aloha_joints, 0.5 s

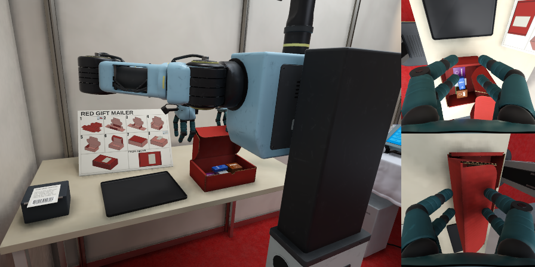R joints 85 23 -86 78 -84 99 55, 482 -84 996, -24 0 -97, -97 -1 24, 46, tips 18 -31 131, 19 32 131, -19 32 131, -19 -31 131. L joints 93 56 -95 131 -102 84 76, 402 161 1006, 21 0 -98, 98 0 21, 30, tips 19 23 131, 19 -23 131, -19 -23 132, -19 23 131. Torso joints 742. Base. Camera -404 460 1273, 87 -40 -28, -41 -91 4
[1.620, 0.976, -1.649, 2.285, -1.779, 1.467, 1.328, 0.27, 0.019, 0.023, 0.131, 0.019, -0.023, 0.131, -0.019, -0.023, 0.132, -0.019, 0.023, 0.131, 1.480, 0.398, -1.501, 1.358, -1.463, 1.723, 0.965, 0.41, 0.018, -0.031, 0.131, 0.019, 0.032, 0.131, -0.019, 0.032, 0.131, -0.019, -0.031, 0.131, 0.742, 0.000, 0.000, 0.000]

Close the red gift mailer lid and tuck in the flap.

[1.402, 1.465, -1.805, 2.355, -2.171, 1.113, 1.043, 0.26, 0.019, 0.022, 0.131, 0.019, -0.023, 0.131, -0.019, -0.023, 0.131, -0.019, 0.022, 0.131, 1.421, 0.607, -1.573, 1.897, -1.696, 1.536, 1.286, 0.40, 0.018, -0.032, 0.131, 0.019, 0.030, 0.131, -0.019, 0.031, 0.131, -0.019, -0.031, 0.131, 0.742, 0.000, 0.000, 0.000]
